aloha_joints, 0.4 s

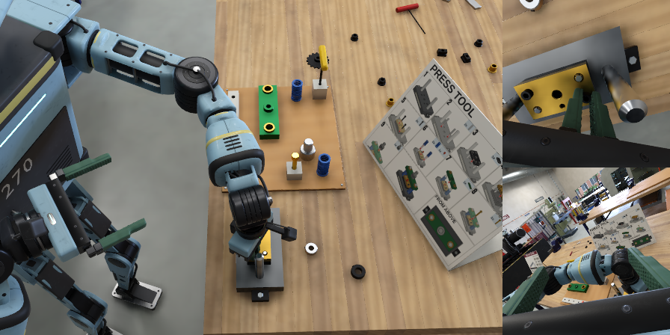R joints 61 31 -16 137 -114 68 37, 410 -86 455, 56 83 -9, 77 -55 -33, 110. L joints 92 10 -93 60 84 -81 -137, 563 65 64, 1 1 -100, -14 -99 -1, 11. Torso joints 502. Base. Camera 771 -382 1102, -24 52 -82, 93 38 -3
[1.610, 0.173, -1.623, 1.048, 1.462, -1.422, -2.397, 0.10, 1.073, 0.538, -0.271, 2.384, -1.994, 1.193, 0.639, 1.00, 0.502, 0.000, 0.000, 0.000]

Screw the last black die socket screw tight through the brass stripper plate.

[1.610, 0.171, -1.622, 1.048, 1.461, -1.422, -2.396, 0.24, 1.073, 0.537, -0.271, 2.384, -1.995, 1.193, 0.639, 1.00, 0.502, 0.000, 0.000, 0.000]
